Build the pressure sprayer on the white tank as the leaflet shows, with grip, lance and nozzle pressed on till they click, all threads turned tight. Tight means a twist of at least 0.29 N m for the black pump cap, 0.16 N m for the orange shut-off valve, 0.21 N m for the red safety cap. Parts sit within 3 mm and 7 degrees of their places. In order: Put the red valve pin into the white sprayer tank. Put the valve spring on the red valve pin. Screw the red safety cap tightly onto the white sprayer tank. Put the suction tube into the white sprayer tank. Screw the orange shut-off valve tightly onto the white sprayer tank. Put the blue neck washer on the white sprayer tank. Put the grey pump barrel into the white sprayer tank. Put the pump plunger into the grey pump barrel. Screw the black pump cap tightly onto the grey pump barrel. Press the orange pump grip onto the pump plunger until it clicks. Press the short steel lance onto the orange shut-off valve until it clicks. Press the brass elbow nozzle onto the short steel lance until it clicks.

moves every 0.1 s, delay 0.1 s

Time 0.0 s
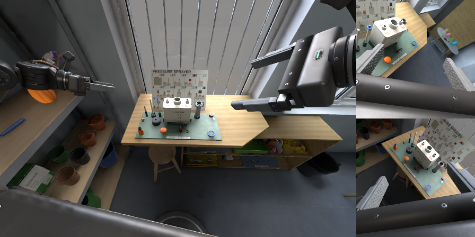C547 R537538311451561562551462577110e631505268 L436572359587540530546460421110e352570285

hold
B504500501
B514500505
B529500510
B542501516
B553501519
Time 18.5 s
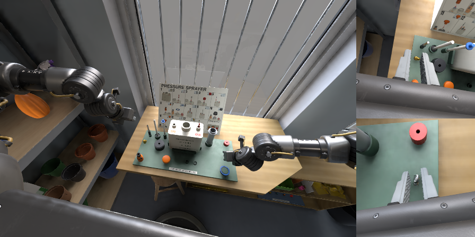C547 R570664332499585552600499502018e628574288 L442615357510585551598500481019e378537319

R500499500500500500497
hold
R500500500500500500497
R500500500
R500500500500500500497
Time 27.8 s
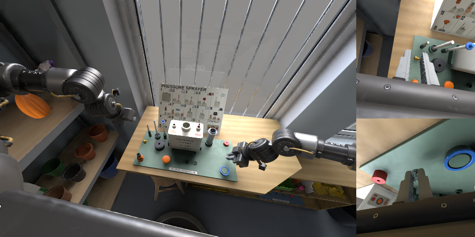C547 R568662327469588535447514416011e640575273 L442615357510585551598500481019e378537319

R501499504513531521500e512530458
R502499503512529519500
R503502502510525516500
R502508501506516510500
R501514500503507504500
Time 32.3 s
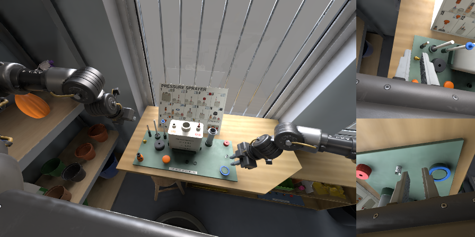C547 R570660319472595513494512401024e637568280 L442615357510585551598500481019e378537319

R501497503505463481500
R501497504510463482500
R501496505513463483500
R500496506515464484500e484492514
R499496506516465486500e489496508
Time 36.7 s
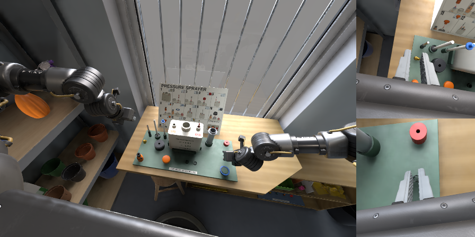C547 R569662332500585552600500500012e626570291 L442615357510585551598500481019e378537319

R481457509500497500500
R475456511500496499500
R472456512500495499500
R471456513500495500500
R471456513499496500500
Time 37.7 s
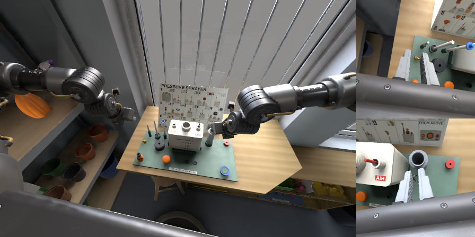C547 R546619343493585552599500514012e606534304 L442615357510585551598500481019e378537319

R465467515500495500500
R463481516500495500500
R466495515500496500500
R477509510e481505508
R490514505
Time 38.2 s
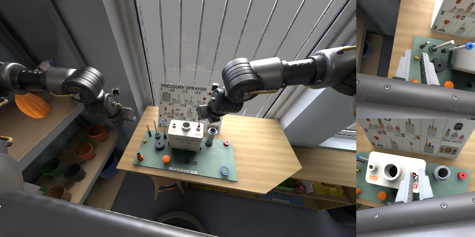C547 R529606351489585551598500522012e593526308 L442615357510585551598500481019e378537319

R499511501
hold
hold
hold
hold
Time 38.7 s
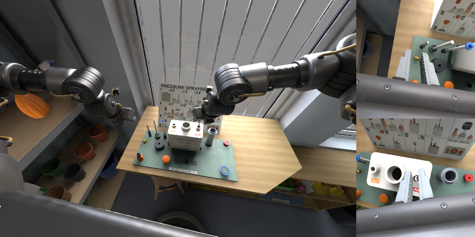C547 R526610352488585551598500522012e590528309 L442615357510585551598500481019e378537319

hold
R502502499
R502503499
R501505499
R500505500
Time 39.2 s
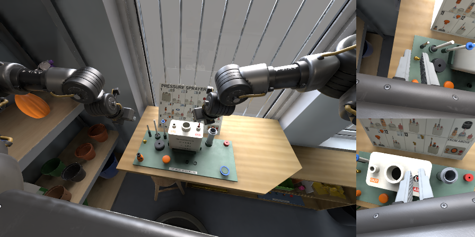C547 R526611352488585551598500522012e590529309 L442615357510585551598500481019e378537319

R500505500
R500505500
R500505500
R500505500
R500505500
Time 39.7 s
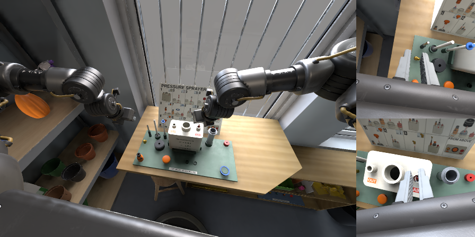C547 R526614352488585551598500522012e590531310 L442615357510585551598500481019e378537319

R500506500
R500506500
R500505500
R500505499
R500505499
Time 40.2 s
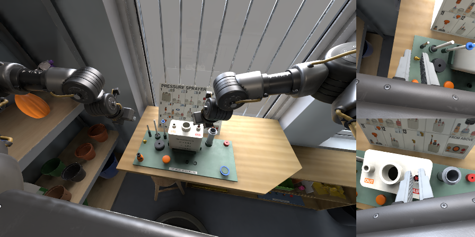C547 R526617352488585551598500522012e590533310 L442615357510585551598500481019e378537319

R500505499
R500505500
R500506500
R501506500
R500500500
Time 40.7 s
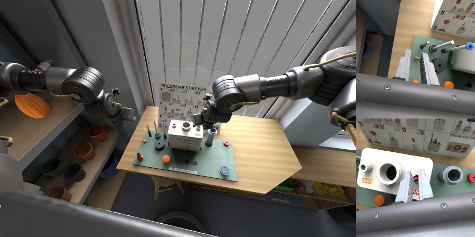C547 R526619352488585551598500522012e590535311 L442615357510585551598500481019e378537319

hold
hold
hold
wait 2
R500499500
R501494500
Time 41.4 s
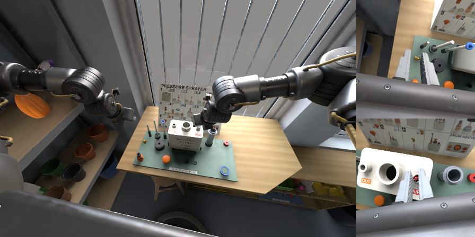C547 R526619352488585551598500522012e590535311 L442615357510585551598500481019e378537319

R500488500
R500484499
R500484499
R501485500
R500488500
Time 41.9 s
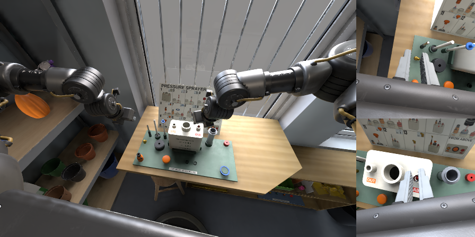C547 R526614351488585551598500522012e590531310 L442615357510585551598500481019e378537319

R500492500
hold
hold
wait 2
R500502500501500499500
R500503500
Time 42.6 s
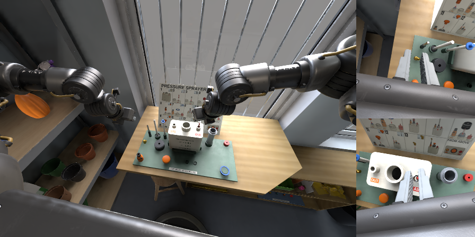C547 R526610352488585551598500522012e590529309 L442615357510585551598500481019e378537319

R500505500
R501505500
R501506500
R501505500
R500505500
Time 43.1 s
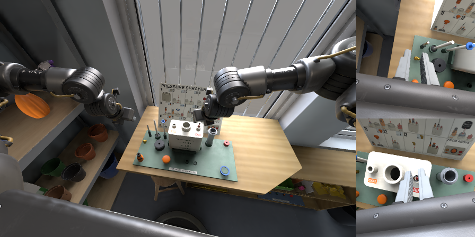C547 R526613352489585552598499522012e590530310 L442615357510585551598500481019e378537319

R500505500
R500506500
R500506500
R500506500
R500505500
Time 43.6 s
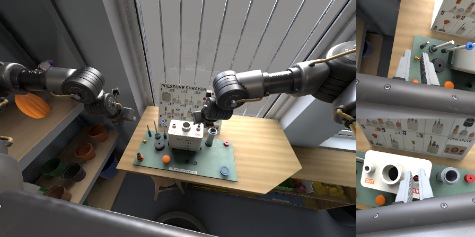C547 R526616352489585552598499522012e590532310 L442615357510585551598500481019e378537319

R500505499
R500505499
R500505500
R500505500
R500505500
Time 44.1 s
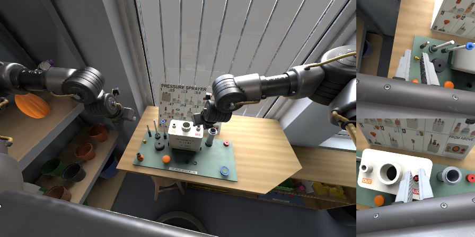C547 R526618352489585552598499522012e590535311 L442615357510585551598500481019e378537319

R500506500
R500500500
hold
hold
hold
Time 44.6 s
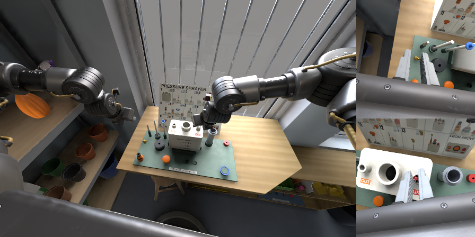C547 R526619352489585552598499522012e589536311 L442615357510585551598500481019e378537319

hold
hold
R500498500
R500494500
R500488500
R501485499
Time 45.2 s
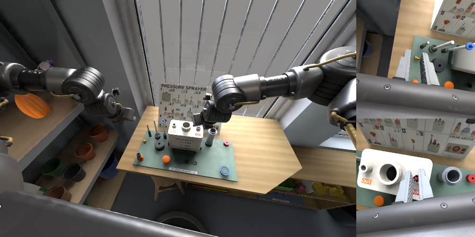C547 R526618352489585552598499522012e590535311 L442615357510585551598500481019e378537319

R500484499
R500485500
R500487501
R501492500
hold
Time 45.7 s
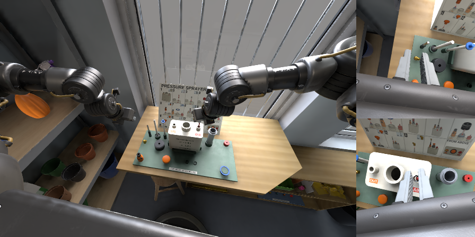C547 R526611352489585552598499522012e590530310 L442615357510585551598500481019e378537319

hold
hold
R499501500
R499502500500500501500
R499503500
R500504500
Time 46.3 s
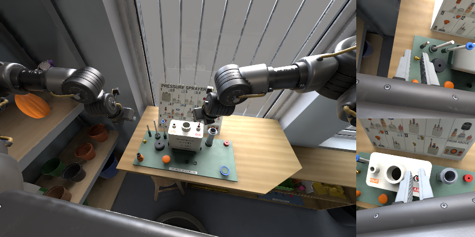C547 R526611352489585552598500522012e590529310 L442615357510585551598500481019e378537319

R501506500
R501506500
R500506500
R500505500
R500505500
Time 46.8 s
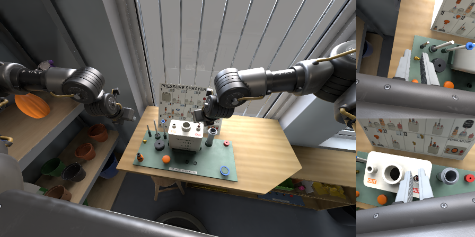C547 R526614352488585551598500522012e591532310 L442615357510585551598500481019e378537319

R500505500
R500506499
R500506499
R500506500
R500505500
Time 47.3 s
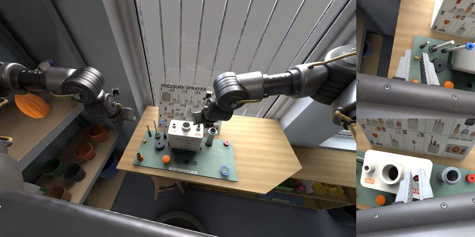C547 R526616352488585552598500522012e590534311 L442615357510585551598500481019e378537319

R500505500
R500505500
R500505500
R500505499
R500506499
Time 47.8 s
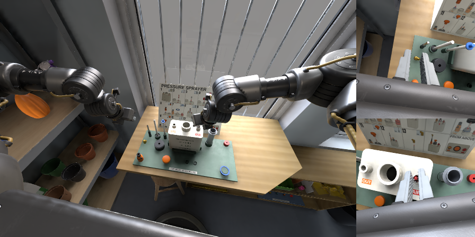C547 R526619352488585552598500522012e590536311 L442615357510585551598500481019e378537319

R500500500
hold
R500497501
hold
hold
hold
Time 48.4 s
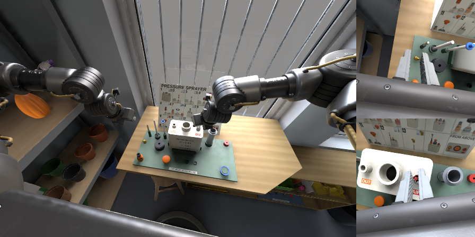C547 R526619352488585552598500522012e590536311 L442615357510585551598500481019e378537319

hold
R501500499
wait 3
R500501499
R500503499
R500505500
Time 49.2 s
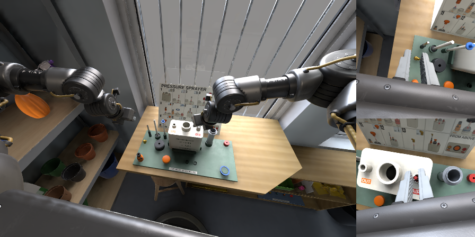C547 R526619351488585552598500522012e590536311 L442615357510585551598500481019e378537319

R500505500
R500505500
R500505500
hold
R500501500500500500514
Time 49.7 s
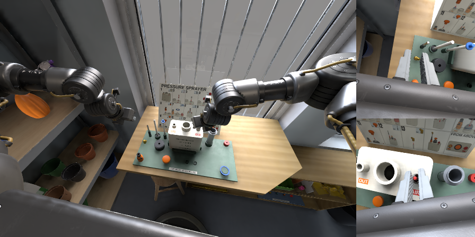C547 R526622351488585552598500522012e590538311 L442615357510585551598500481019e378537319

hold
hold
hold
hold
hold
R502488492
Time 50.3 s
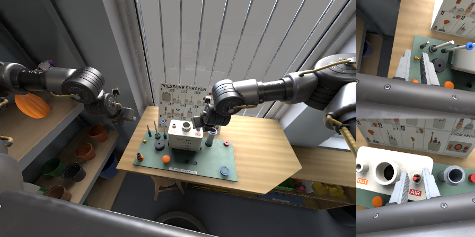C547 R526622352488585552598500522026e590539311 L442615357510585551598500481019e378537319

R506479485500499500522
R518484480496496499500
R530500479492492497500
R541516482489489496500
R543528487488488496500
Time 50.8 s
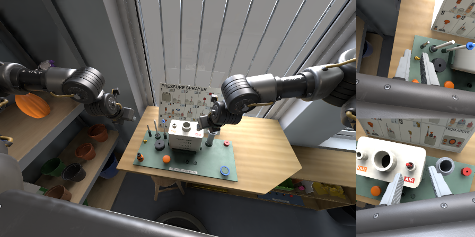C547 R533617345487588547596499527048e599534308 L443615357510585551598500481019e379537320

R544536493487487495500e535519486
R541537499487487494500
R539537506488487493500
R536538511489487493500
R536539515489487493500
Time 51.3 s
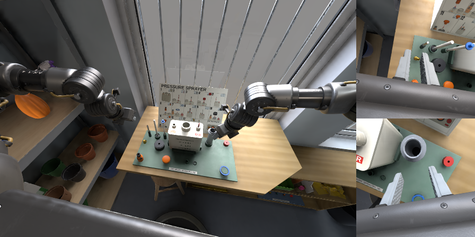C547 R554634342488596524588499548048e613543302 L442615357510585551598500481019e378537319

R535539516489487493500
R532535516490488493500
R527530514492490493500
R520522510495492495500
R514515507496495496500
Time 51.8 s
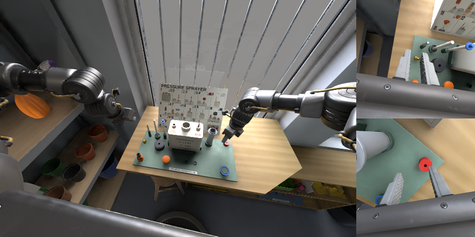C547 R570653349496600503575500566048e607553306 L442615357510585551598500481019e378537319

R508508503498497498500
hold
R501500500
hold
hold
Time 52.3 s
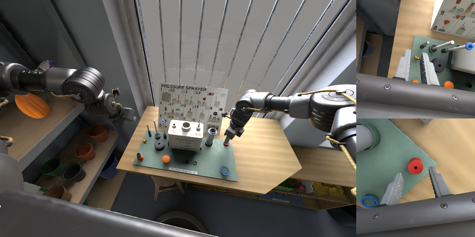C547 R574657351499600500572501570048e604555307 L442615357510585551598500481019e378537319

R500507500
R500516500
R500522499500501499500
R500521500
R500517500
